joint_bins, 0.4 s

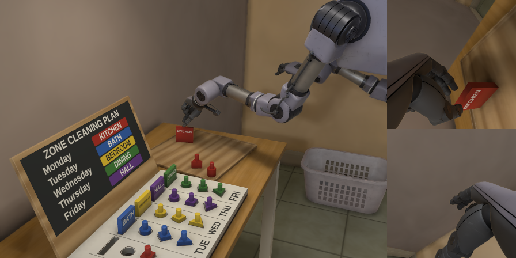R joints -13 18 128 155 49 -160, 482 -303 211, 52 -44 -74, 82 1 57, 96, tips 15 -12 123, 26 105 124, 5 106 125, -16 106 122, -40 102 103. L joints 24 -9 72 6 -50 -69, 662 179 96, 47 33 -82, -57 82 0, 25, tips 15 -27 124, 22 -67 125, 5 -67 125, -11 -40 66, -27 -37 59. Torso joints 569. Base. Camera -487 1361 745, 63 -68 -38, -73 -68 0

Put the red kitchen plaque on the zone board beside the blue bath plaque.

128 128 128 128 128 128 255 128 128 128 128 128 128 128 128 128 128 128 128 128 128 128 129 130 112 134 144 125 64 128 127 128 128 129 128 128 129 128 128 128 128 128 128 128 128 128 128 128
